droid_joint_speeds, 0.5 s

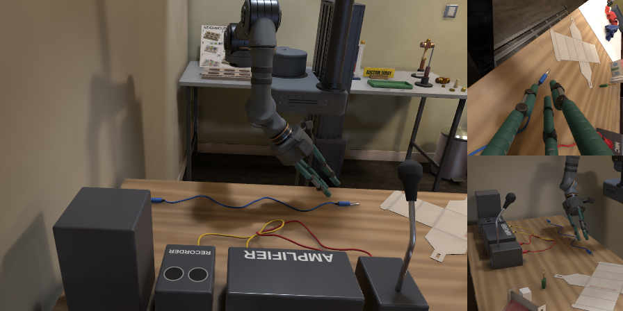R joints -9 -90 63 106 -78 -51 118, -45 373 66, -70 1 -71, -71 0 70, 31. Torso joints 781. Base. Camera 234 1310 588, -1 -91 -43, -100 -1 5

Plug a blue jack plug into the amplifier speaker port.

[-0.06, 0.03, 0.08, -0.07, -0.03, -0.01, -0.01, 0.76, 0.000, 0.000, 0.000, 0.000]
